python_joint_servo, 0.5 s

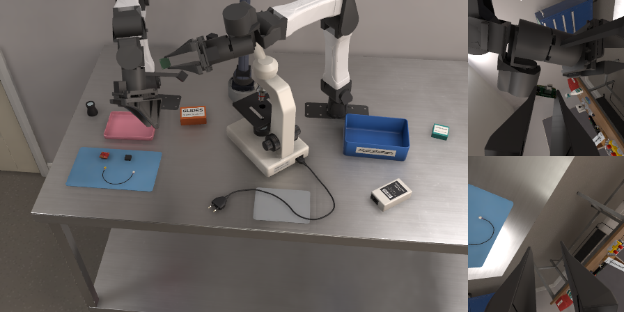R joints 13 -12 101 56 94 57, 376 -197 215, 58 7 -81, 56 69 46, 36. L joints 48 8 80 12 66 54, 326 -142 375, 31 -94 -15, 46 29 -84, 24. Camera 1343 130 1176, -67 -8 -74, -10 99 -2
right.servo_j([0.235, -0.211, 1.757, 0.980, 1.634, 0.999])
right.gripper.move(0.036)
left.servo_j([0.834, 0.132, 1.401, 0.203, 1.160, 0.950])
left.gripper.move(0.024)

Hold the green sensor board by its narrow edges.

right.servo_j([0.119, 0.077, 1.825, 1.037, 1.597, 0.485])
left.servo_j([0.896, 0.109, 1.389, 0.235, 1.217, 0.022])
left.gripper.move(0.014)
